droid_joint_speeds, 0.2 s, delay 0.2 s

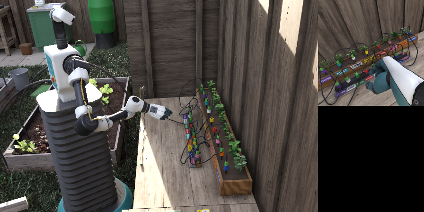R joints -28 50 120 -19 -48 139, 428 -411 155, 77 25 -59, 35 -93 6, 11, tips 16 28 124, 16 65 125, 6 43 75, -10 40 66, -21 39 60. Torso joints 420. Base. Camera -405 -1825 1066, 43 78 -47, 86 -51 -6

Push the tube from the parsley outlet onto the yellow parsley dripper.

[0.32, -0.36, 0.04, 0.86, 0.14, -1.49, 0.89, 0.000, 0.000, 0.000, 0.000, 0.000, 0.000, 0.000, 0.000, 0.000, 0.000, 0.000, 0.000, 0.000, 0.000, 0.000, 0.000, 0.000, 0.000, 0.00]
